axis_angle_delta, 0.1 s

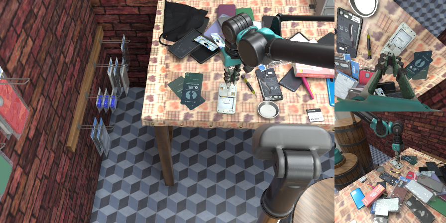R 302 610 79, 0 0 -100, -91 42 0, 13. Camera -354 90 1116, 32 46 -83, 76 -65 -7

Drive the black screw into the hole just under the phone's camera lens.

position: -0.3 0.3 -0.1; rotation: 0.02 0.00 -1.00 28.0; gripper: 0.0
